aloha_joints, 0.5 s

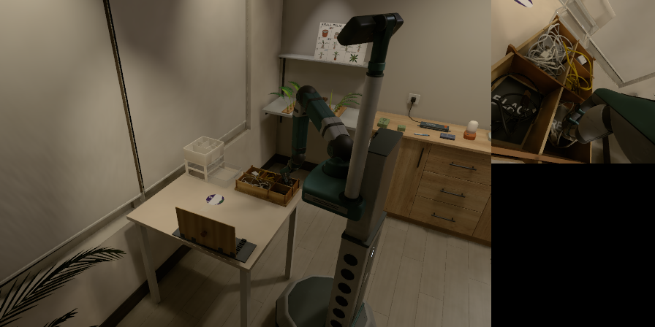R joints 34 62 119 -32 -22, 418 -244 51, -19 -14 -97, 95 -28 -14, 0, tips 15 42 124, 24 48 125, 6 48 125. Torso joints 757. Base. Camera -329 1239 1151, 50 -70 -51, -82 -58 0
[0.600, 1.077, 2.085, -0.552, -0.385, 0.00, 0.015, 0.042, 0.124, 0.024, 0.048, 0.125, 0.006, 0.048, 0.125, 0.757, 0.000, 0.000, 0.000]

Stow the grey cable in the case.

[0.587, 1.047, 2.123, -0.587, -0.380, 0.00, 0.016, 0.046, 0.123, 0.023, 0.046, 0.124, 0.006, 0.045, 0.124, 0.757, 0.000, 0.000, 0.000]
